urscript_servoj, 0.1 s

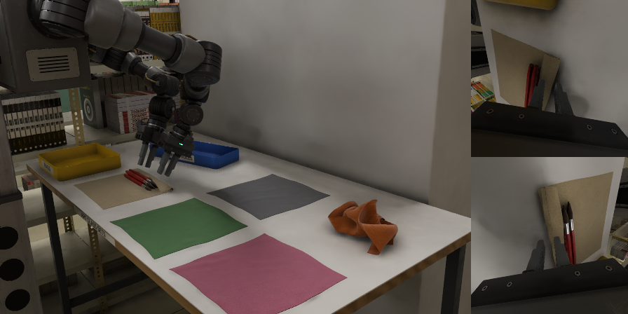R joints 69 2 -108 69 -69 16 69, 389 -24 37, -48 13 -87, -88 0 48, 19. L joints 68 14 -106 78 -70 14 65, 383 107 37, -49 -13 -86, 87 -1 -49, 20. Torso joints 858. Base. Camera -282 -1322 514, 57 77 -29, 80 -60 -4
servoj([1.1957, 0.0404, -1.8797, 1.2111, -1.2028, 0.2744, 1.2073]) # right
rq_move(210) # right
servoj([1.1898, 0.2458, -1.8586, 1.3671, -1.2269, 0.2363, 1.1348]) # left
rq_move(209) # left
set_torso([0.858])
set_base([0.000, 0.000, 0.0000])

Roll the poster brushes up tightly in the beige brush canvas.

servoj([1.1904, -0.0045, -1.9073, 1.1008, -1.2357, 0.3755, 1.1514]) # right
servoj([1.2104, 0.1956, -1.9210, 1.2548, -1.2300, 0.3520, 1.0850]) # left
